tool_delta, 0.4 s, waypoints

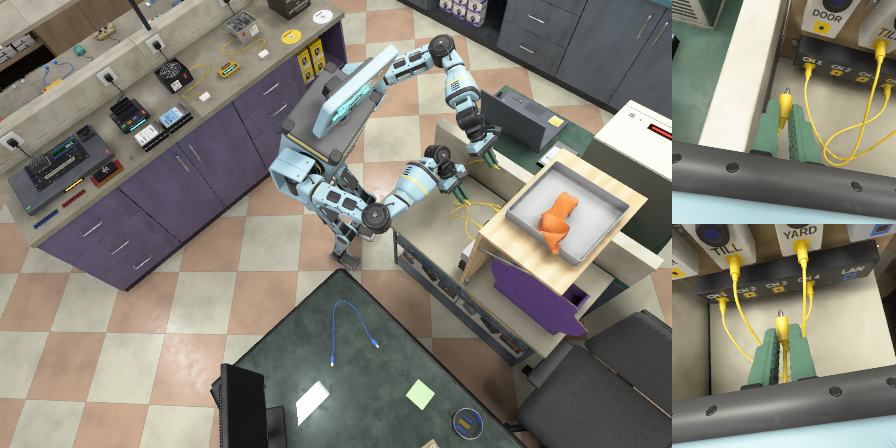R 281 1376 779, 47 76 -45, -70 0 -72, 12. L 409 1373 924, 47 74 -49, -73 1 -69, 11. Base. Camera 1677, -13 88 45, 99 14 0

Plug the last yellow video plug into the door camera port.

R513482563500501501488 L513485518500500500489 B500500500
